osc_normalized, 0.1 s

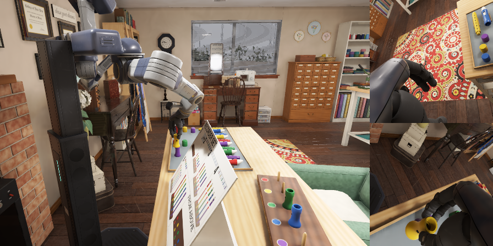R 271 -272 137, 0 0 -100, 17 99 0, 18, tips 15 28 124, 25 59 125, 6 61 126, -10 43 56, -22 42 51. L 442 250 332, 0 0 -100, -94 34 0, 49, tips 15 -15 124, 24 -79 125, 6 -79 125, -10 -40 66, -22 -39 59. Base. Camera -404 -1007 496, 68 68 -29, 71 -71 -1

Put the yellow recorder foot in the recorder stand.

[0.046, -0.051, 0.002, 0.000, 0.001, -0.007, 0.94, 0.000, 0.000, 0.000, 0.000, 0.000, 0.000, 0.000, 0.000, 0.000, 0.000, 0.000, 0.000, 0.000, 0.000, 0.000, 0.000, 0.000, 0.000, 0.000, 0.000, 0.000, -0.04, 0.000, 0.000, 0.000, 0.000, 0.000, 0.000, 0.000, 0.000, 0.000, 0.000, 0.000, 0.000, 0.000, 0.000, 0.000, 0.000, 0.000, 0.000]
